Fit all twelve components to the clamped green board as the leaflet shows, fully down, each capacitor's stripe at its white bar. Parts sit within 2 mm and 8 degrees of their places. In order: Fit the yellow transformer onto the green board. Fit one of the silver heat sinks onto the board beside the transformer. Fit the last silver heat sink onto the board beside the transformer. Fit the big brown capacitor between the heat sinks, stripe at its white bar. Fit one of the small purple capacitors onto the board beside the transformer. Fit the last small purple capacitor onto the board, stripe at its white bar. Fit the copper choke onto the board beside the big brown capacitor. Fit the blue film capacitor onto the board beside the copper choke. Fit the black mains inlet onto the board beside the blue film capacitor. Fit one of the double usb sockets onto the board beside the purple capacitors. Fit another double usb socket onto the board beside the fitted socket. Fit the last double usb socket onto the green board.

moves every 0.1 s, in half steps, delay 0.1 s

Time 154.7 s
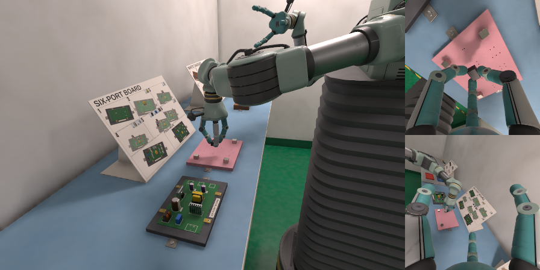C524 R562495495421507439439506579142t500418647i571541647m429541647e636555536 L504586424500600500414500550021t500518647i517490646m485491647e523519356

L479492402500554500500
L475494383500554500500
L472496370500554500500
L471498363500554500500
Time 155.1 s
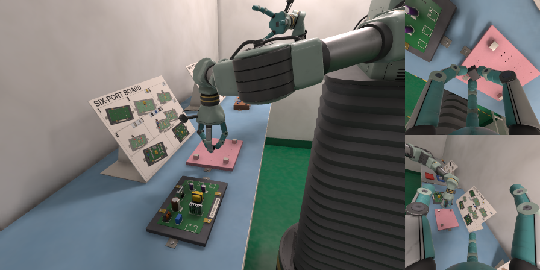C524 R562495495421507439439506579142t500418647i571541647m429541647e636555536 L501585410500600500429500570021t500518647i517490646m485491647e524516346

L470498359500554500500
L470498359500554500500
L470496359500554500500i493505496m507506496
L470498359500554500500
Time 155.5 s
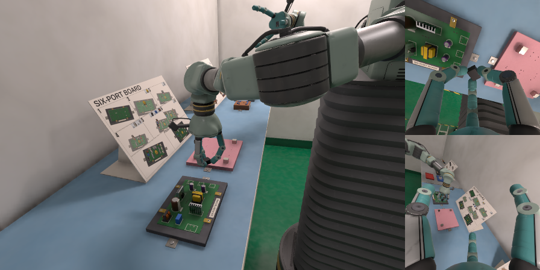C524 R562495495421507439439506579142t500418647i571541647m429541647e636555536 L496585389500600500451500587021t500518647i517490646m485491647e529512330

L470498359500554500500
L470498359500554500500
L469496361500554500500
L472496366498554500500
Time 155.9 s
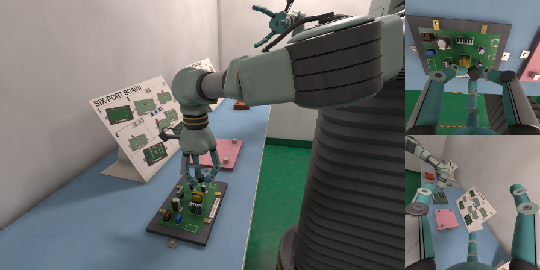C524 R562495495421507439439506579142t500418647i571541647m429541647e636555536 L491585368500600500478500597021t500518647i516490646m484491647e536510318

L472496376500554502500
L477500393500554502500i495504497m506505497
L482506410500554502500t500495498i496503498m505504498
L489514436498554500500
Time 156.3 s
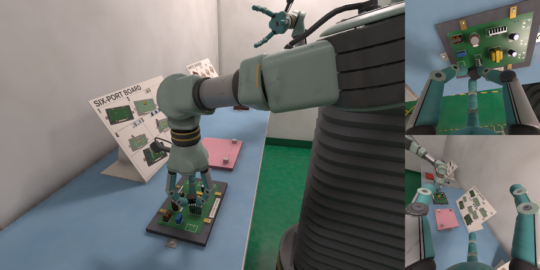C524 R562495495421507439439506579142t500418647i571541647m429541647e636555536 L487585349500600500506500600021t500518647i517490646m484491647e542508310

L493522456498552500500
L497528477498538500500
L500530490500524502500
L503522496
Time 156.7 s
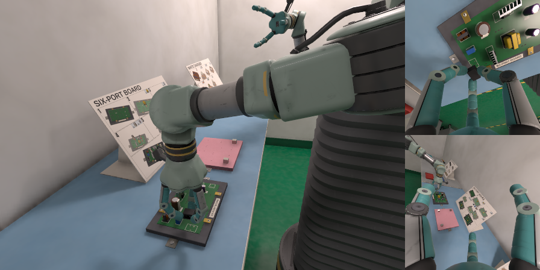C524 R562495495421507439439506579142t500418647i571541647m429541647e636555536 L485589342500600500530500595022t500518647i517490646m484491647e543508308

hold
hold
L502498500500500500500
L502498500
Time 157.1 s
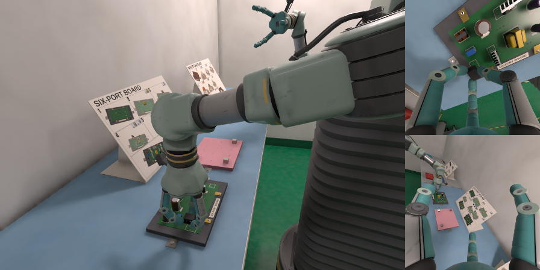C524 R562495495421507439439506579142t500418647i571541647m429541647e636555536 L485592342500600500533500594022t500518647i517490646m484491647e543509308

hold
L502500502
L502508502
L501518504
L502522502
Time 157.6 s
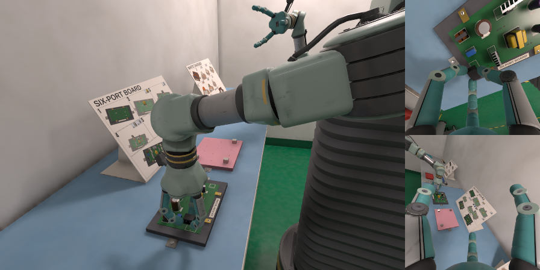C524 R562495495421507439439506579142t500418647i571541647m429541647e636555536 L485592342500600500533500594022t500518647i517490646m484491647e543510309

L504520501
L504514499
L506510499
hold
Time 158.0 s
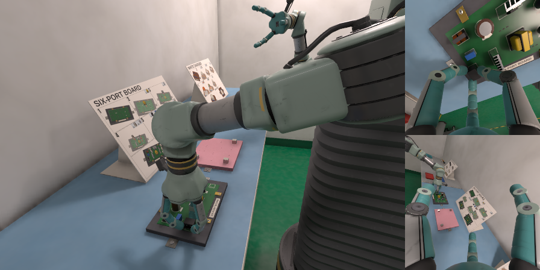C524 R562495495421507439439506579142t500418647i571541647m429541647e636555536 L485596342500600500533500594022t500518647i517490646m484491647e543511309

hold
Lt500494497i495504498m506505497
Lt500493497i494505497m507506496
Li493506497m508507496
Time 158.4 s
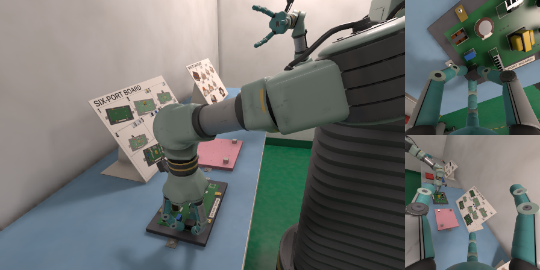C524 R562495495421507439439506579142t500418647i571541647m429541647e636555536 L485596342500600500533500594022t500518646i517490646m484491647e543511309

hold
hold
L504496499
L504492499
L504492499500502500500
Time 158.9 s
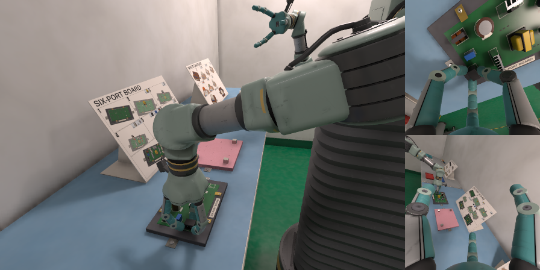C524 R562495495421507439439506579142t500418647i571541647m429541647e636555536 L485596342500600500533500594021t500518646i517491646m484491647e543511309

L502494500
L502498500500504500500
L504504503
hold
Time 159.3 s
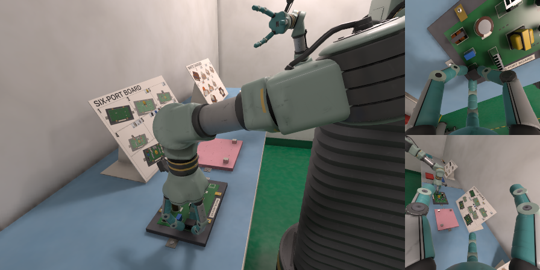C524 R562495495421507439439506579142t500418647i571541647m429541647e636555536 L485596342500600500534500594021t500518646i517491646m484491647e543511309

L504502501500500500500
hold
hold
L502496500
hold
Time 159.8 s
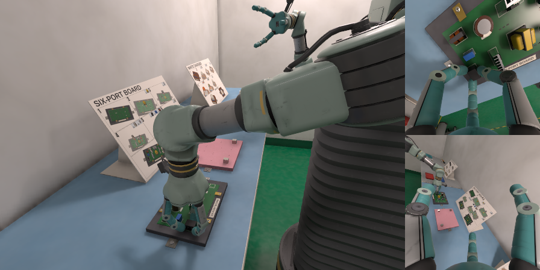C524 R562495495421507439439506579142t500418647i571541647m429541647e636555536 L485597342500600500535500594021t500518646i517491646m484491647e543511309

hold
hold
L504496503
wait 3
L502498502
hold
L504502503
hold
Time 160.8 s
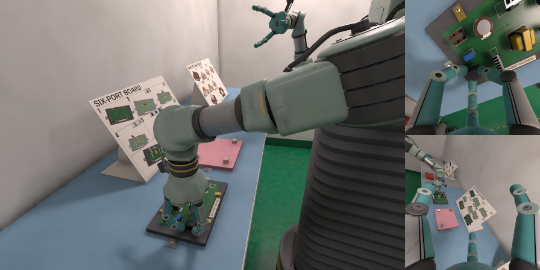C524 R562495495421507439439506579142t500418647i571541647m429541647e636555536 L485597342500600500535500594021t500518646i517491646m484491647e543512310

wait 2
Lt500494498i495504498m506504498
L504496501t500498499i498501499m502502499
Lt500501500i501500500m499500500
L502494500t500503500i502499500m498499500
Lt500504500i503499500m497499500
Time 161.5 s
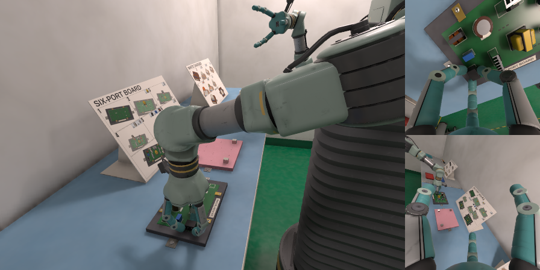C524 R562495495421507439439506579142t500418647i571541647m429541647e636555536 L485597342500600500535500594023t500519647i518490646m484490647e543512309

Lt500504500i503499500m497499500
Lm496498500
Li501499500
Lt500501500
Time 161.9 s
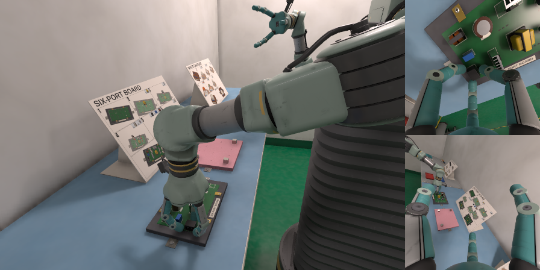C524 R562495495421507439439506579142t500418647i571541647m429541647e636555536 L485597342500600500535500594030t500523647i521489646m480489647e543512309

hold
hold
L504486501
L504472501m501500499
L504454501
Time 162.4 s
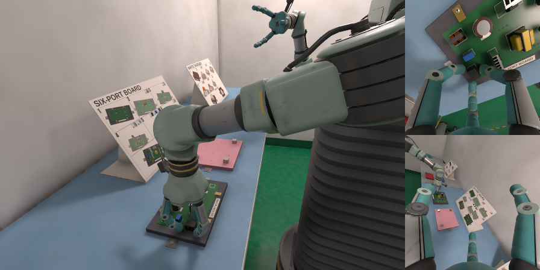C524 R562495495421507439439506579142t500418647i571541647m429541647e636555536 L485597342500600500535500594033t500524647i521488646m478488647e543511309

L504442503500502500500
L507442514500508500500
L514450531500518500500
L528462563500532500500
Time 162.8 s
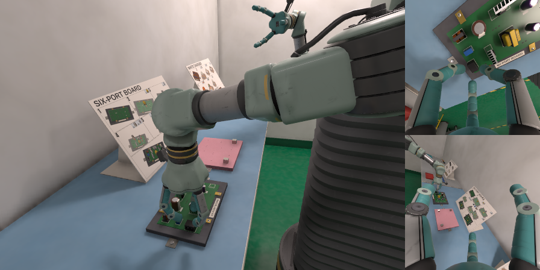C524 R562495495421507439439506579142t500418647i571541647m429541647e636555536 L486589343500600500536500593032t500524647i521488646m479488646e544509308

L540474596500544500500
L551482621500550500500
L556490634500554500500
L559494639500554500500
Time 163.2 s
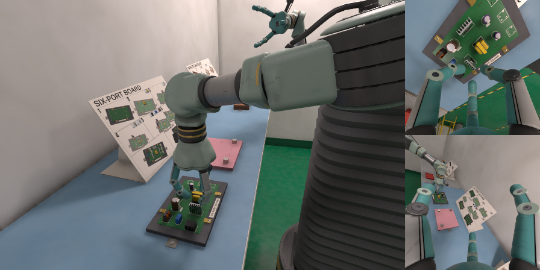C524 R562495495421507439439506579142t500418647i571541647m429541647e636555536 L491585357500600500556500583032t500524647i521488646m479488646e542507310

L559496641500554500500e451500568
L559496641500554500500
L559494641500554500500
L561496641500554500500
